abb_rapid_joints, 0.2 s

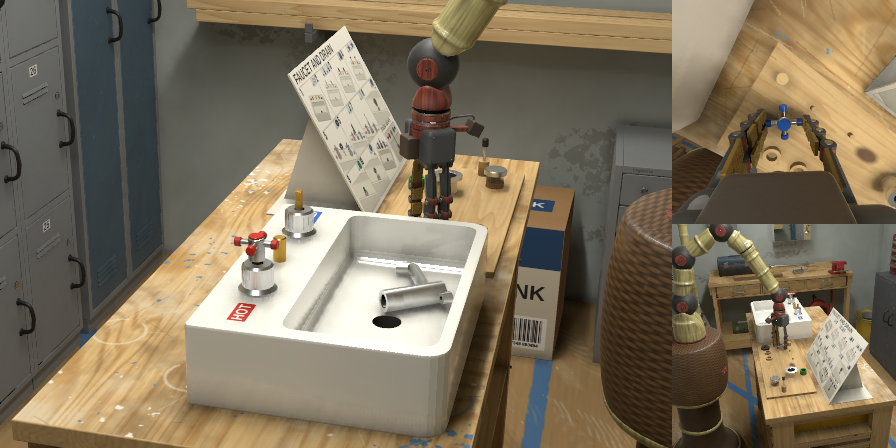R joints -20 7 40 101 0 31 -41, 477 165 906, 0 0 -100, 87 -49 0, 57. Torso joints 246. Base. Camera -469 1630 1606, 57 -73 -37, -79 -62 2
MoveAbsJ [-20.1,7.4,40.5,100.9,0.4,31.0,-41.2], vmax, fine, tool0;
g_MoveTo 56.7;
Set_torso [245.9];
Set_base [0.0,0.0,0.0];

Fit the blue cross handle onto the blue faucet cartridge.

MoveAbsJ [-20.8,5.6,39.0,101.3,0.3,33.9,-39.9], vmax, fine, tool0;
g_MoveTo 47.9;
Set_base [-0.1,0.2,0.0];
